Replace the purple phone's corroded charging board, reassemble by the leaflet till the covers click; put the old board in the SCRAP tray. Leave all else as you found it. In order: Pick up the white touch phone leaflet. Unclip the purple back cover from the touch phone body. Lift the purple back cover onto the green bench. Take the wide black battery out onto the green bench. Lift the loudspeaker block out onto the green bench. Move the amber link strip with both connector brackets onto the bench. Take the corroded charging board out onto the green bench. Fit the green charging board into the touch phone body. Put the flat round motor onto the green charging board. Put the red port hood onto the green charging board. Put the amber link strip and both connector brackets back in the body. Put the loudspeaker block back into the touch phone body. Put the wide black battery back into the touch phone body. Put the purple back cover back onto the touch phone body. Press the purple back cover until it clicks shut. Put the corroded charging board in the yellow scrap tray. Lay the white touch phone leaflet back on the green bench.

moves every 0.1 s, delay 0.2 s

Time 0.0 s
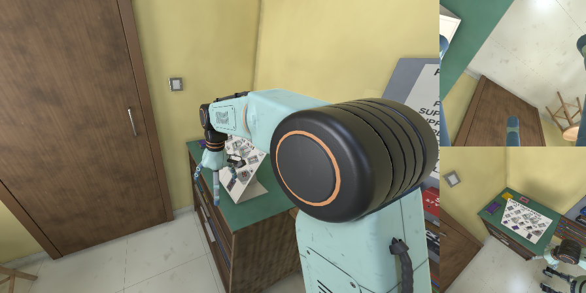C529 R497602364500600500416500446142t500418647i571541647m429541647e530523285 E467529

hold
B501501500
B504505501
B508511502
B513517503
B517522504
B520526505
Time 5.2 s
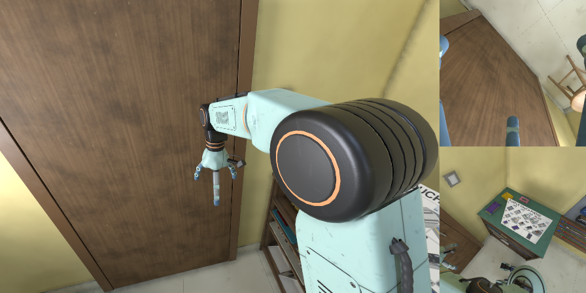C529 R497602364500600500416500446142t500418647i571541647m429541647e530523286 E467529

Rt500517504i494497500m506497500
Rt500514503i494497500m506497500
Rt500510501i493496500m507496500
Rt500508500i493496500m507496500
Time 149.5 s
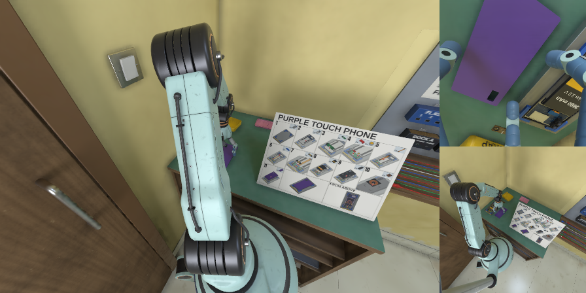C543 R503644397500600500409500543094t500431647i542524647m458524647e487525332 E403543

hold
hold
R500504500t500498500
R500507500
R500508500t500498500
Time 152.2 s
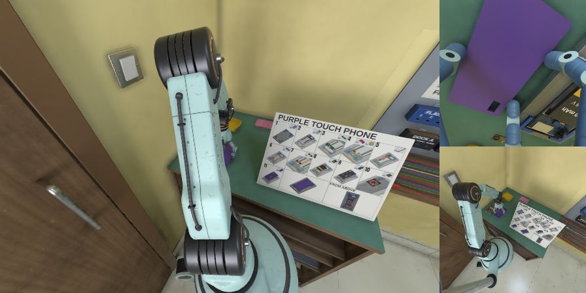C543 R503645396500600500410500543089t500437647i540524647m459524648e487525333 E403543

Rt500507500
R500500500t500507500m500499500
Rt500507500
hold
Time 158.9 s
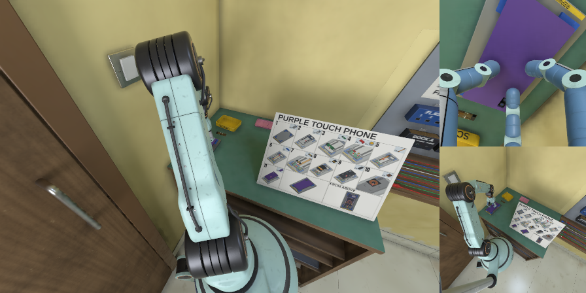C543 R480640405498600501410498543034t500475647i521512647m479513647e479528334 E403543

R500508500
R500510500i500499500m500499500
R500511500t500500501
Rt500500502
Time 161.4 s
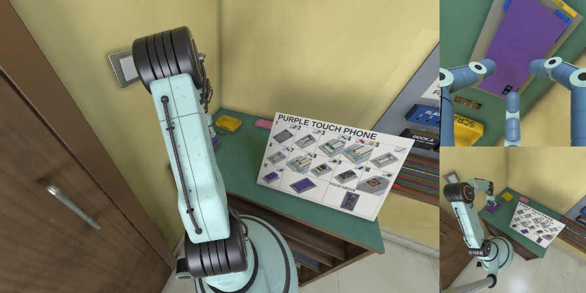C543 R481632408498600501410498543045t500468639i526515635m474515635e480527333 E403543

R516511535t500504498i489494499m511494499
R519512540500500500500t500504499i489494500m510494500
R519513542t500506500i496498500m504498500
R518512540500499499500t500511500i496497500m504498500
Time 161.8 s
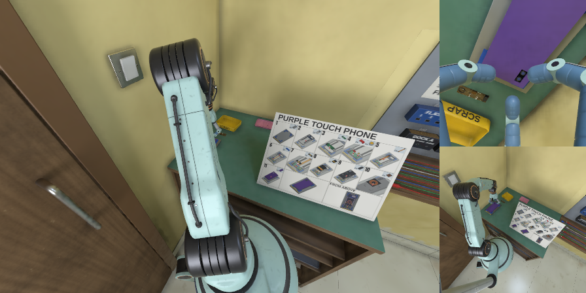C543 R488637423499600500410500543029t500473633i517510633m483510633e484536345 E403543

R515511533t500502499i498499499m502499499
R512510526t500504497i491495495m509495495
R508509517t500504500i498499500m502499500
R504508509t500504501
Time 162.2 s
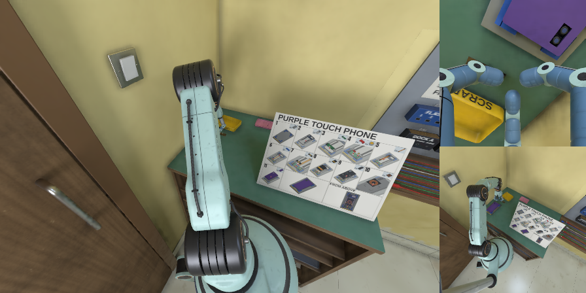C543 R494641436500600499409501542019t500479632i514508632m486508632e489548357 E403543

R501505503t500503501
Rt500502498i496498498m504498498
Rt500506495i490495493m510494493
Rt500501501i501501501m499501501
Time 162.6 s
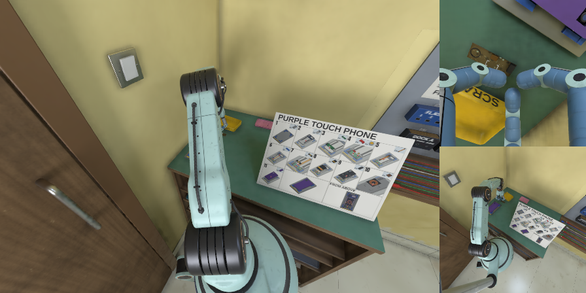C543 R496644440500600499409500542013t500484632i512507632m488507632e490550359 E403543

R500501500
R500507500
R500513499
R500515499
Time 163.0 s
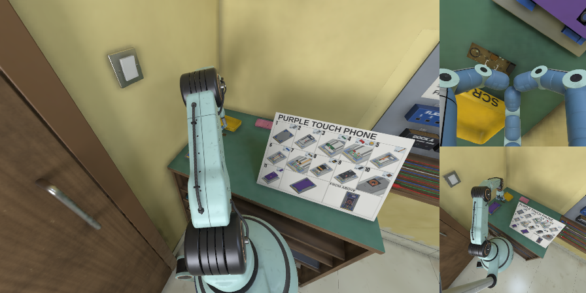C543 R496644440500600500409500542010t500486632i511506632m489506632e489551359 E403543

R500513500
R500508500
hold
hold
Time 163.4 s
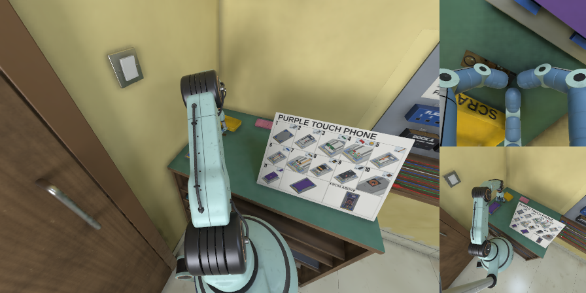C543 R496650439500600500409500542012t500486633i512507633m488507633e489553360 E403543

hold
Rt500505500i496497500m504497500
hold
Rt500505500i495497500m504497500
Rt500500499i499499499m501499499
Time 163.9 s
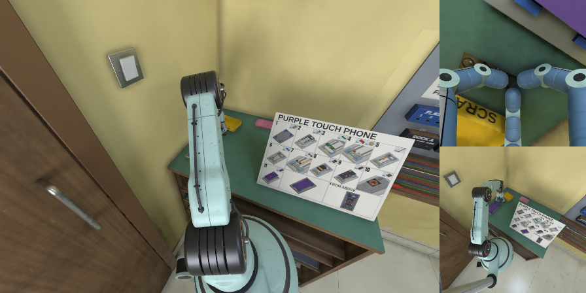C543 R496650439500600500409500542008t500488633i511506633m489506633e489553360 E403543

Rt500502497i496498496m504498496
Rt500503497i495497495m505497495
R500500500i495498496
R500497500m505497497
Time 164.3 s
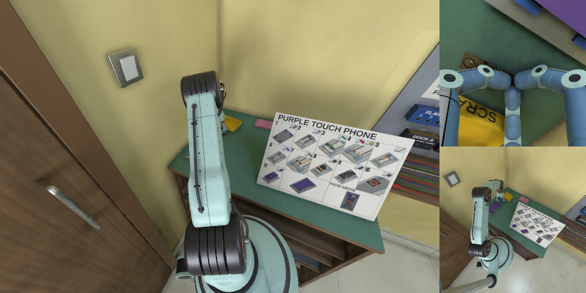C543 R496650439500600500409500542006t500489632i510505633m490506633e489553360 E403543

R500494500
R500492500
R500493500
R500496500
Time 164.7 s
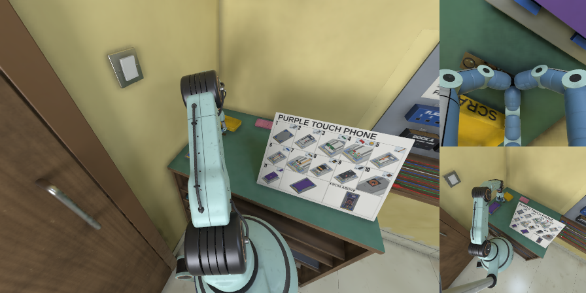C543 R496648439500600500409500542006t500489632i510505633m490506633e489552360 E403543

hold
hold
R501494502500504500500
R503487504500508500500
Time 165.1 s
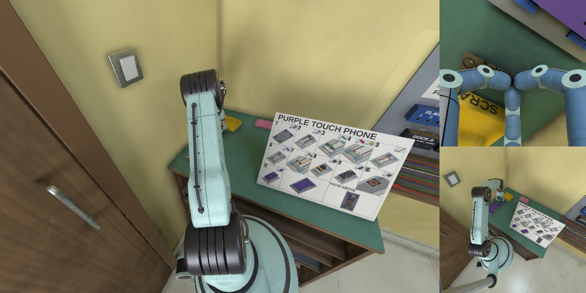C543 R496647439500600500409500542006t500489632i510505633m490506633e489551360 E403543

R509485510501512499500
R515487518501516499500
R521489524501518500500
R524491528501519500500
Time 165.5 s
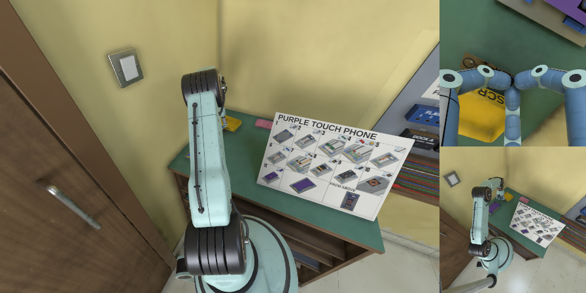C543 R498642443501600501416501554006t500489632i510505633m490506633e492553361 E403543

R522493527502518500500
R518496522502517500500
R513497516501513500500
R510498511501509500500
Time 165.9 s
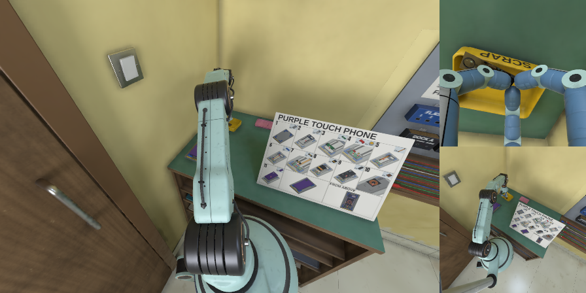C543 R508638454501600502434499575006t500489632i510505633m490506633e499565368 E403543

R505499506501505500500
hold
hold
R501507501
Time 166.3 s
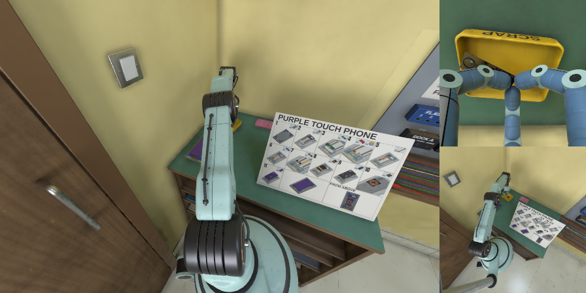C543 R511637458501600503444499583006t500489632i510505633m490506633e502570370 E403543

R502514503
R502521503
R502523502
R501520500
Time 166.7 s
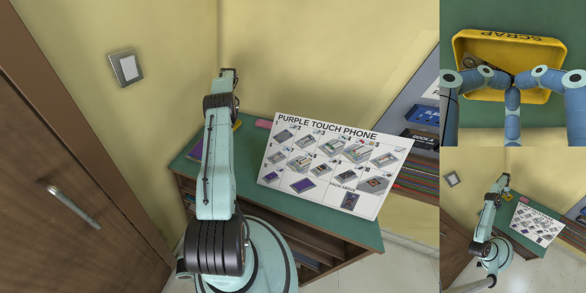C543 R512641459501600503444499583006t500489632i510505633m490506633e502573371 E403543

R500514500t500503499i496497497m506497496
R500507500
hold
hold
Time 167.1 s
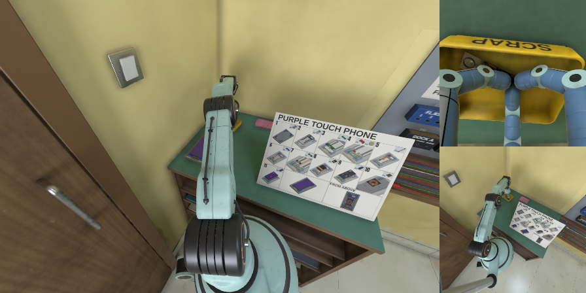C543 R512649459501600503444499583006t500489632i510505633m490506633e502575372 E403543

Rt500502499i497498498m504498497
Rt500501500i499499499m501499499
Rt500499500i501501500m499501500
Rt500496500i503502500m497502500
hold
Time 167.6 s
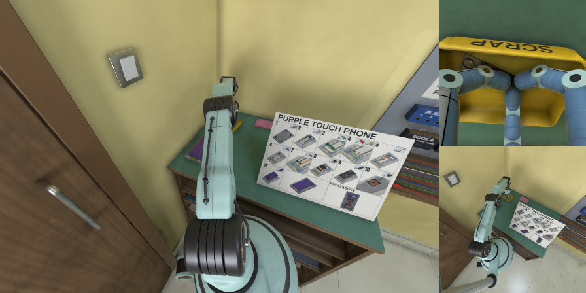C543 R512649459502600503444499583006t500489633i510506633m490506633e502575372 E403543

Rt500498500
hold
hold
hold
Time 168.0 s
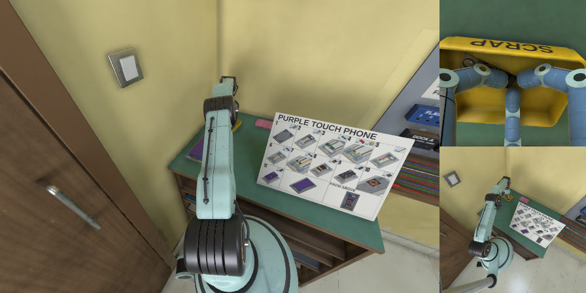C543 R512649459502600503444499583013t500486633i513507633m487508633e502575372 E403543

hold
R500499500
R500496500
R500491500
R500485500
R500480500
R500474500
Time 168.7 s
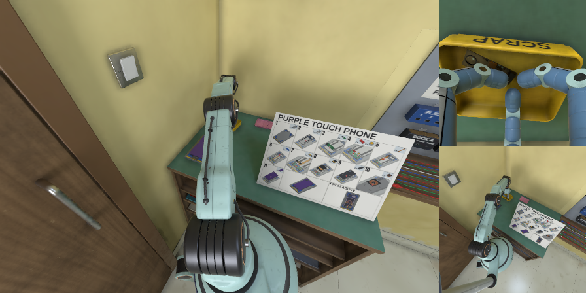C543 R512645459502600503444499583013t500486633i513507633m487508633e502574371 E403543

R500470500
R500470500
R500473500
R500478500
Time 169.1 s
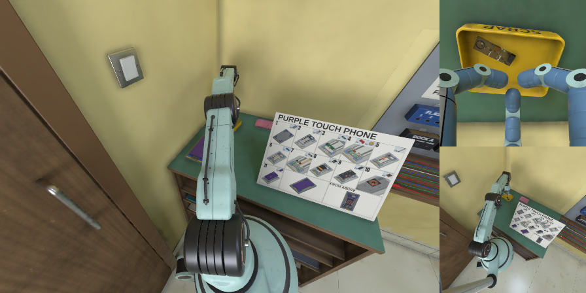C543 R512631459502600503444498583013t500486633i513507633m487508633e503573371 E403543

R500483499
R500490499
hold
hold
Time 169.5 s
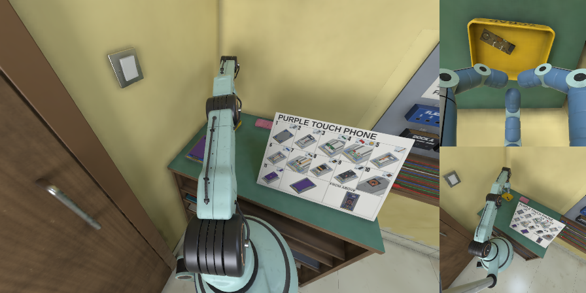C543 R512625459502600503444498583013t500486633i513507633m487508633e504574371 E403543

hold
Rt500496502i500500501m500500501
Ri503502502m497502502
Rt500496502
Rt500497501i503502502m496502502
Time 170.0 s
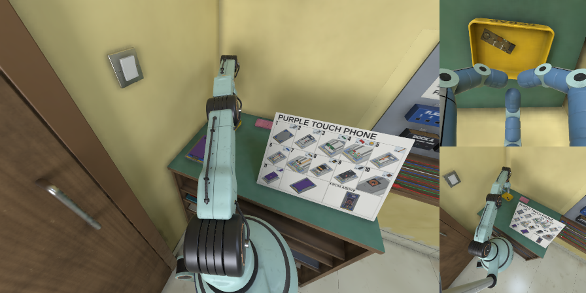C543 R512625459501600503444499583015t500484634i513507633m487508634e504575371 E403543

Rt500497501i504502502m496502502
Rt500497500
Ri504502502m496502502
Rt500498500i504502502m496502502
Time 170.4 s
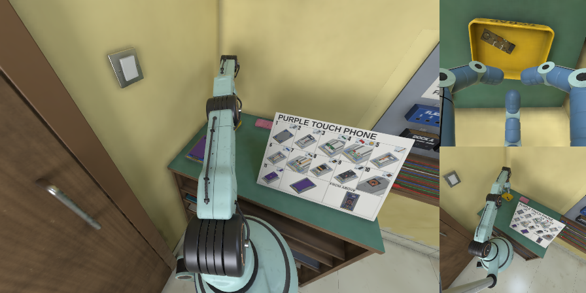C543 R512625459501600503444499583025t500479635i517510636m482510636e504575371 E403543

Rt500498500
Rt500498500i504502502m496502502
Rt500498500i504502502m496502502
Rt500498500i504502502m496502502
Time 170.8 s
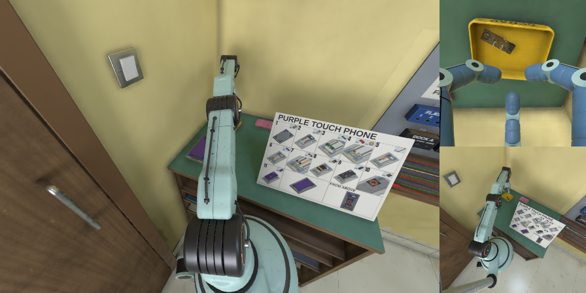C543 R512625459501600503444499583033t500477635i521512638m478513638e504575371 E403543

R500499500t500494503i518510504m482510504
R503494496500502500500i518511504m482511504
R506488491500504500500i516510503m484510503
R509479485500507500500i511507502m489506502
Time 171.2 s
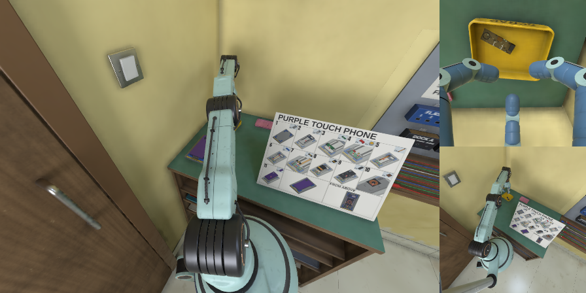C543 R512625458502600503444499583059t500471637i536520643m463521643e504573371 E403543

R511474481500508500500t500499501i508505502m492505502
R514468476500509500500t500495504i507504502m493504502
R516463473500509500500t500490508i506503502m495503502
R517460471500509500500t500490507m497502501
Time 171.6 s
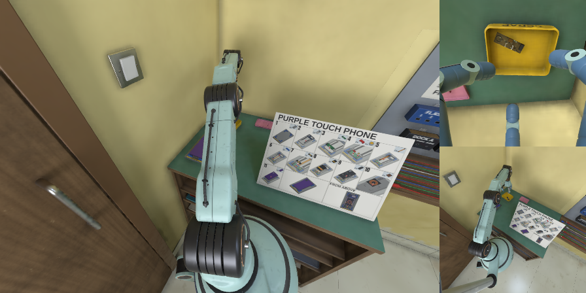C543 R516616452502600503453498588077t500470639i547527645m452527645e504555363 E403543

R517460470499509500500
R517459470499509500500
R518460470499509500500
R519460470499508500500
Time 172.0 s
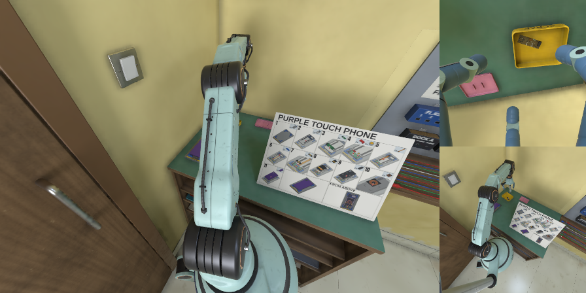C543 R524598439502600503465498594091t500459647i552530647m449530647e505540351 E403543

R519460470499509500500
R522464468499509500500
R526468466499509500500
R532476465499509501500
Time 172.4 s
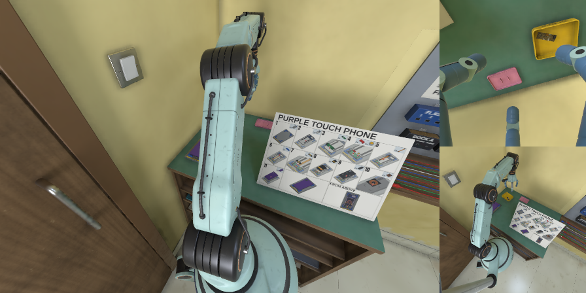C543 R532581426502600502478498598091t500459647i552530647m449530647e507531341 E403543

R537485466499509501500
R540493466499509500500
R541498466499509500500
R541499466499509500500
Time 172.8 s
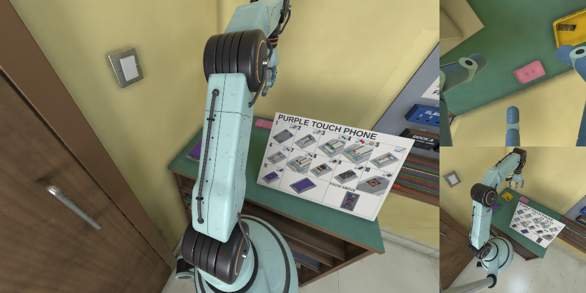C543 R546572411501600502492498600091t500459647i552530647m449530647e511524331 E403543

R541500468500508500500
R542500467500508499500
R542500466499509499500
R542500466499509500500
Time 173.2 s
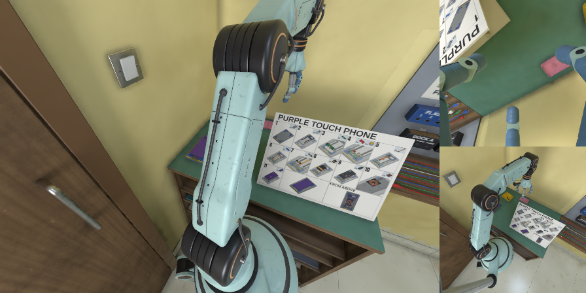C543 R565572397501600502504498600091t500459647i552530647m449530647e516521324 E403543

R542500467499509500500
R541500467499509500500
R540500468499509500500
R537501470499509500500
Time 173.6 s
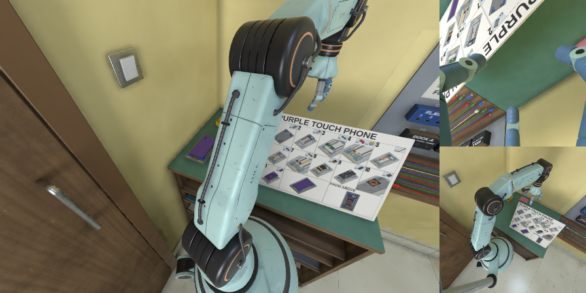C543 R583572382501600501518499598091t500459647i552530647m449530647e524521319 E403543

R532503475499509500500
R525505480499509499500
R518507485500508499500
R509508492500506500500
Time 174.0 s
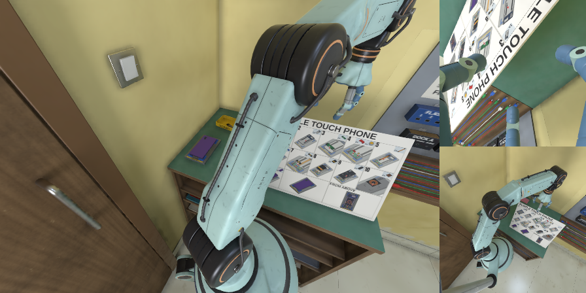C543 R598572370500600500531500595091t500459647i552530647m449530647e531522316 E403543

R503508498
hold
hold
hold
